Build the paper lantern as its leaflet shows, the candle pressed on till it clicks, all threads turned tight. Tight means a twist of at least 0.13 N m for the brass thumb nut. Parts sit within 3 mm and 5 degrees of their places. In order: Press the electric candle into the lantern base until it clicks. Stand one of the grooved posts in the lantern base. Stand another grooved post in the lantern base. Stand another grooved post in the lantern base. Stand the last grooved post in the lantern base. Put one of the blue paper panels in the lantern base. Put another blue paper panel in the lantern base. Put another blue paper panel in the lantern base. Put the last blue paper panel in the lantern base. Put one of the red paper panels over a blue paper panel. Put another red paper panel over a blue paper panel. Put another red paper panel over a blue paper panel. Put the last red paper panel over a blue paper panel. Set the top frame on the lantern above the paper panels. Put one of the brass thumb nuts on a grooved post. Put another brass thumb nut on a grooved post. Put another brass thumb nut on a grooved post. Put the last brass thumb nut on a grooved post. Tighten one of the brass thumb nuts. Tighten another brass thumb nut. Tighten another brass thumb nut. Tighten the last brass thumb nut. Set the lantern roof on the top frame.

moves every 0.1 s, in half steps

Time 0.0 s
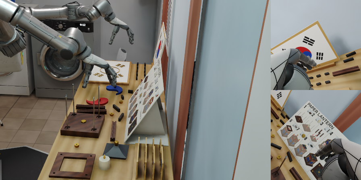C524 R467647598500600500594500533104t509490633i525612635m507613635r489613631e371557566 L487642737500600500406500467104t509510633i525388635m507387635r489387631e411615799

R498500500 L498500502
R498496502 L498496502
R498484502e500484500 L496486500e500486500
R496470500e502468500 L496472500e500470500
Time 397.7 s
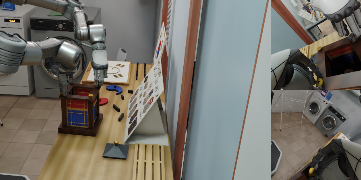C524 R431657595500600500466500594019t516533634i527572636m506564633r489545562e410581497 L464657623500600500467500595020t516466633i526427636m506434634r489454562e420597726

R500498502498432500500i499499500m500506502r500499506 L498500500500430498500i499502500m501494501r500501506
R500502502498430500500r500499506 L500502500500430498500m500500501r500501506
R498506502498430502500e539502558 L498506500500430498500
R500504502500448502500 L498506500500446498500r500501504
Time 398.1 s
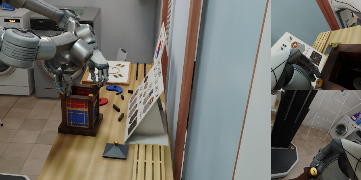C524 R431657596500600500424500565024t515531634i526571636m506571635r489544570e417581507 L464657623499600500425500566024t515469634i525429636m507429636r489456569e414612723

R500502500r500500501 L500502500500474498500i500501499r500501502
R498502498498496500500r500500501
L498500498
Ri500498499 Lt500501500i500499500m500501499
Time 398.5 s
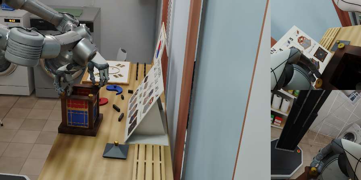C524 R431658596500600500418500557024t515530634i526571636m506571635r489544571e419581510 L464658623500600500418500557024t515469634i525430635m507429636r489457571e413615721

R496502502t501504500i500494499m500497500 L498500498t500498500i500503500m500505499
R492502502t501507500i500494500m500493500 L494502494t501496501m500505500
R490502500t501505500i499500500m500496500 L494502494502500500500i500504500m500504500
R494502498t501504500m500495500 Lt501496500i500504500m500504500
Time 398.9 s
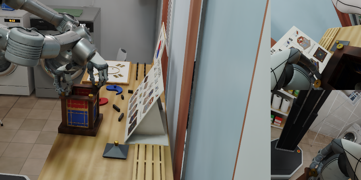C524 R430658596500600500418500557014t516535634i526566636m506565635r489544571e419581510 L463658622500600500418500557017t516466635i525433635m507434635r489457571e413616720

Rt500500499i500498500m501500500 Lt501494500i500504500m500505500
R498502500500502500500t501516495i499489498m500493497r500500498 Li500504500m500502500
Rt503530487i498482494m499486493r500500497 L498502500500502498500t500499500i500504501m500499500
Rt504536484i497480492m499484492r500500497 L498502500t501490497i500503499m500505498
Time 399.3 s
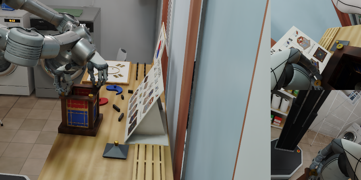C524 R430658596500600500418500558009t517538634i526564635m506563634r489544570e419581510 L463658622500600501418500558013t516464635i526436636m507435636r489457571e413616720

Rt503530486i497486494m500488494r500500497 L498502500500502500500t503476491i498509496m499512495r500500497
R496502500500502500500t502526489i497488495m500490495r500500497 Lt503471488i498511494m499515493
R496500500500512500500t503528488i497486495m499489495r500500497 L498502500500510500500t502477491i498509496m500511495r500500497
R496500500500526500500t503530486i497485494m499488494r500501497 L500500500500526500500t502476490i498510496m500511495r500500497
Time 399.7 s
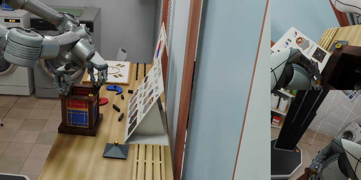C524 R431658596500600500421500561008t517539634i526563635m506562634r489544566e418581509 L463658622500600501421500561008t517462634i526437635m506438635r489457568e413615721

R496502500500540500500t503532485r500501497 L500500500500540500500t503473488i498512495m500512494r500500497
R496502498500550498500t503529487r500501497e476490461 L500500500498552500500t503471488i498514495m499513494r500500497
R496502498500556498500t502527488i497487495m500489495r500501497 L498500498498558500500t503470487i497515494m499513493r500500497
R498502500502560498500t502526488m500489495 L496500498500560500500t503470487i496516494m500512494r500499497
